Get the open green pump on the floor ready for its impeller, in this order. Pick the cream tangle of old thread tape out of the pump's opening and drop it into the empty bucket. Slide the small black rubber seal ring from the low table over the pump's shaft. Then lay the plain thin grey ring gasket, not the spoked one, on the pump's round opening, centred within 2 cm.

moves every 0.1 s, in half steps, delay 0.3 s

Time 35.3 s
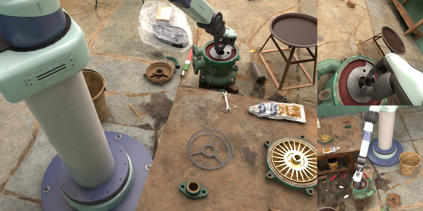C550 R552715510500600500575500566013t516524625i516559624m506545563r490543556l478542551e487593446

R497504499496500505500e488508508
R498506497496500505500e483508514
R496504498496500505500e481508518
R497504499t501528491i503483495e485506513
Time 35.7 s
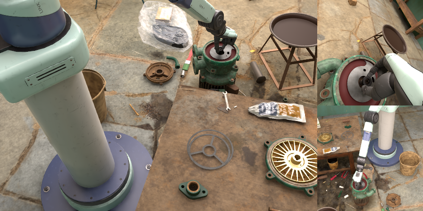C550 R552715510497600497575504566013t516525625i516560624m506545563r490543556l478542551e487594445

hold
hold
Ri503480493
hold
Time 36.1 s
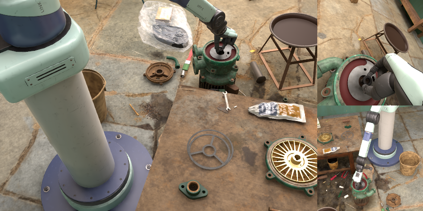C550 R552715510495600495575507565011t516527625i516563625m506545563r490543556l478542551e485594448

Rt502519494i502483494
Rt501507499i501494499
Rt500499500i500501500
Rt500497500i500503500
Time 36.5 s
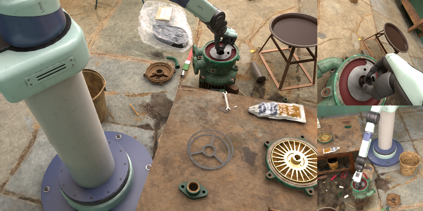C550 R552715510495600495575507565011t515529624i515564626m506545563r490543556l478542551e484594448

Rt500495500i500505500
Rt500494500i500507500m500499505r500498503l501498502
Rt500496500m500499506r500497504l500499503
Rt500499500i500502500m500500506r500499505l500499504
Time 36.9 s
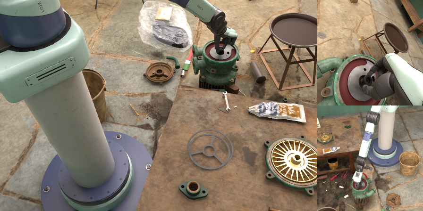C550 R552715510495600495575507565015t515526625i515567626m506545563r490543556l478542551e484594448

Rm500500506r500499503l500499503
Rm500500505l501498504
Rm500500502r500500502
Rm500500502r500500502l501499503
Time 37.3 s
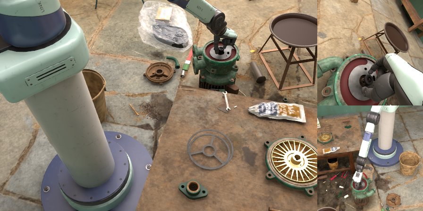C550 R551716510495600495575507565021t515522625i515572626m506544569r490541561l478541555e484595448

hold
Rr500500502
Rr500500502
hold
Rt501507500i500493500r500500502
R503498501t501503499i500496499
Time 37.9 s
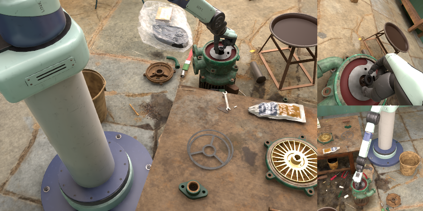C550 R551716510495600495575507565021t515522625i515572626m507544574r490540564l479539559e484595448

Rt500507498i500492498m500500498r500500499l500501499
R503498501t500505500i500494500m500500501r499500500l500500501
Rt500499500i500501500
Rt500501500i500498500m500500501l500500501
Rt500503499i500496499m500500497r500500497l500500498
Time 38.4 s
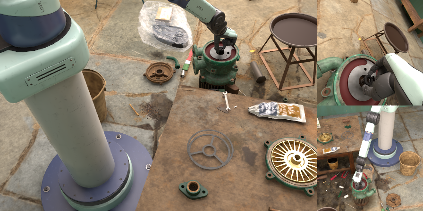C550 R552716510495600495575507565014t515527624i515567625m507544573r490540566l479539559e484595448

Rt500506499i500494499l501500497
Rm500500497
Rt500506499i501494499m500500497r500500497l501501497
Rm500500497
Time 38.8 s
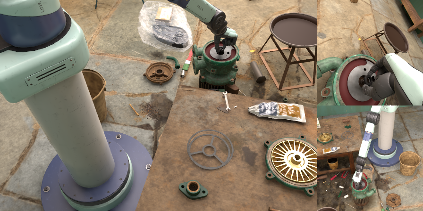C550 R552715510495600495575507565013t515527624i515566625m507544573r490540565l479539559e484595448

Rm500500497r500501497
Rm500500497l500501498
hold
hold
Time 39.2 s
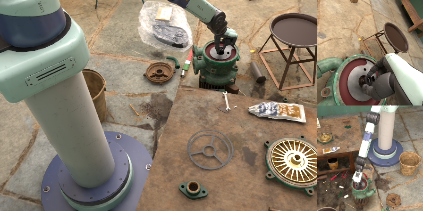C550 R552715510495600495575507565012t515528624i515565626m507544569r490540561l479540555e484595448

R500500500501500497500
R497500499498500494500
R496500501496500491500
R496498501495500489500
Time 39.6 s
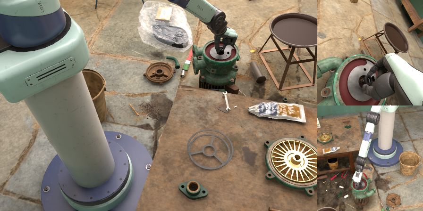C550 R552715510495600495575507565012t515528624i515565626m507544566r490541560l479541554e484595448

R496498501496500488500
R496498501496500488500
R496500501496500488500
R497500502496500488500
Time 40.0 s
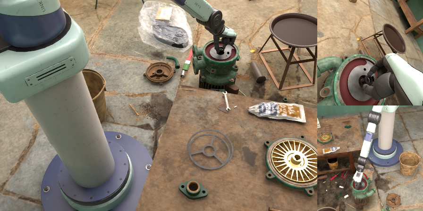C550 R551715510500600493576504565011t515528624i515566626m507544566r490541560l479541554e483593451

R496500501498500490500
R497500502497500492500
R498502501498500494500
Rt503504499i501493498r500501499
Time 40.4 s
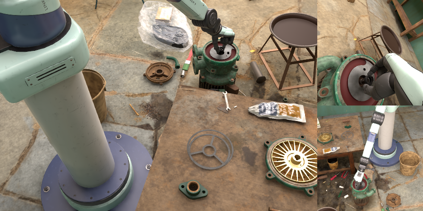C550 R551715510508599492576500565011t514528624i515566626m507544566r490541560l479541554e478592457

R498502501
hold
hold
hold
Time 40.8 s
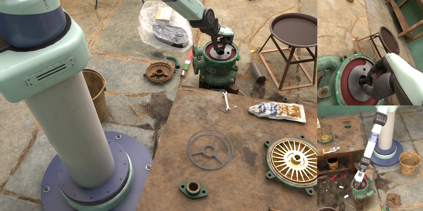C550 R551716510511599491576498565011t514528624i515565626m507544566r490541559l479541553e474593459

R500498500t502506499
R500496500i501493498m500500499r500500499l500500499
R500496500497500499500
R498498501493500497500r500501499
R497500502488500494500m500501499e476510512
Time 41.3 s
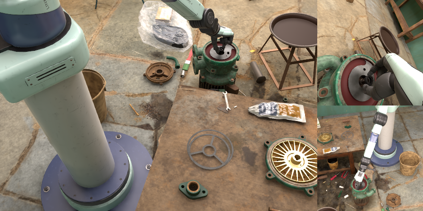C550 R551716510511599491576498565011t515528624i515565625m507544566r490542559l479541553e474593460

R495500503485500493500l500501500e476512512
R497502502484500491500e488508504
R497500502486500490500e499504498
R499500503488500489500e507502493
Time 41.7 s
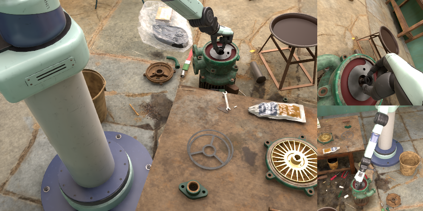C550 R551715510512598488576499565012t516528624i515565625m507544565r490542558l478541552e472594461

R501498504492500491500e510500493
hold
hold
hold
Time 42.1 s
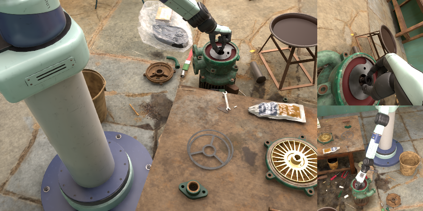C550 R550715510518596479576500566012t516528624i515565625m507545565r490543558l478541552e471594461

hold
R502500499502500503500
R501500497505500504500t500507498
R502500496508500509500
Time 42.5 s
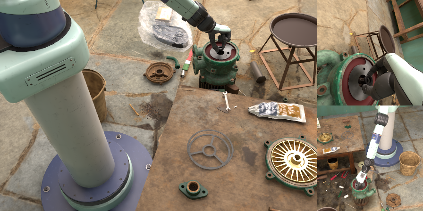C550 R551715510520595477576500566012t516528624i515565625m507545565r490543558l478541552e471595460

R502500496511500509500
R503500498511500509500
hold
R502504499
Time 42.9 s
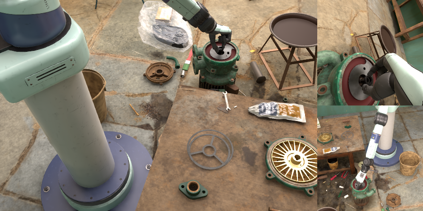C550 R551715510517597480576500566012t516528624i515565625m507545565r490543558l478541552e472594460

R501504502501500502500
R500504500
hold
hold
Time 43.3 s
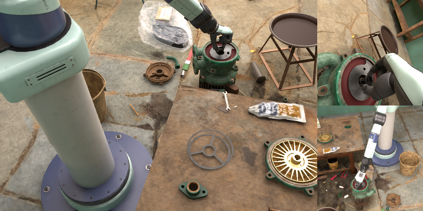C550 R551715510514598484576500565012t516528624i515565625m507545565r490543558l478541552e475592459

R500500500
R500496500
R498496501499500498500
R498498501
R498504501
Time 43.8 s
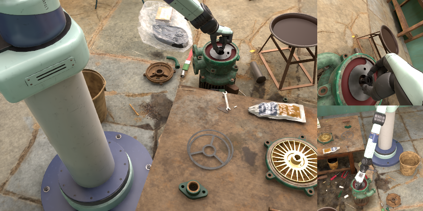C550 R551716510513598484576500565012t516528624i515565625m507545565r490543558l478541552e476593458

hold
R500504500
hold
R500502500
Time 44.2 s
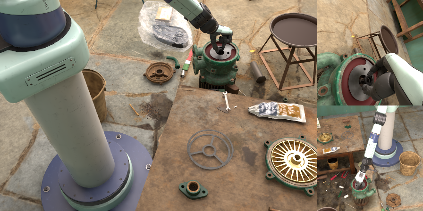C550 R551716510514598484576500565012t516528624i515565625m507545565r490543558l478541552e475593459

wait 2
Rt500505499i501495499
Rt500502500i500498500
Rt500499500i500501500
Rt500497500i500503500
Rt500496500i500505500
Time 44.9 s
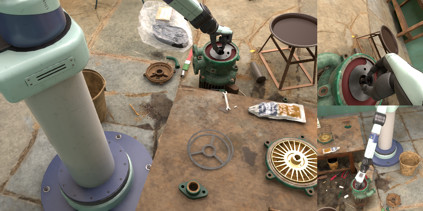C550 R551716510514598484576500565012t515527624i515565625m507545565r490543558l478541552e475593458

hold
Ri500503500m500499503r500500502l500499502
Rm500499505l501498503
Rt500499500i500501500m499499507r500497504l500499502
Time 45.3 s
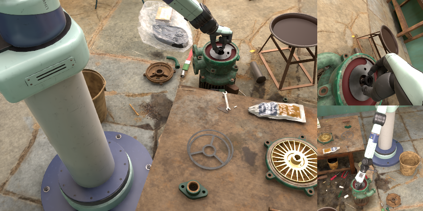C550 R551716510514598484576500565017t515524624i515568625m507545565r490543558l478541552e475593458

Ri500501500m499500506r500498504l501498503
Rr500500503l501498503
Rm500500502r500501503l501499503
Rr500500502
